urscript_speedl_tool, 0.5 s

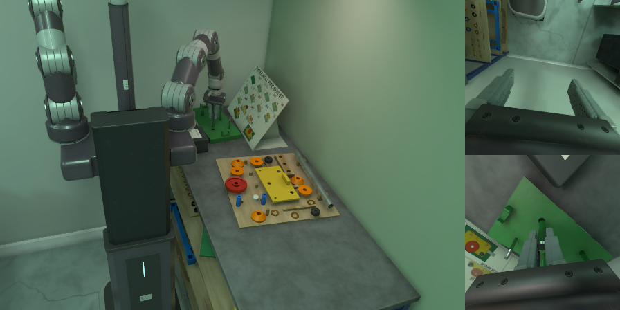R -16 972 1700, 0 100 -1, -97 0 25, 15. L -623 716 1432, 0 100 0, -95 0 -33, 94. Base. Camera 1082, 5 58 81, 100 -8 0

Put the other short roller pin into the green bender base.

speedl(in_tool([0.003, -0.002, 0.021, -0.02, -0.01, 0.00]), a=5) # right
rq_move(255) # right
speedl(in_tool([0.001, -0.001, 0.000, 0.00, 0.00, 0.00]), a=5) # left
rq_move(0) # left
set_base([0.000, 0.000, 0.000])
